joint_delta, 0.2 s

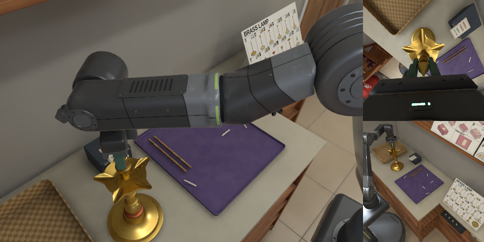R joints -33 44 57 0 80 165, 608 272 313, 0 0 -100, 74 -68 0, 27. Torso joints 503. Base. Camera 265 489 835, 43 -54 -72, -78 -63 1

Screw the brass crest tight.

R500500501500499499513
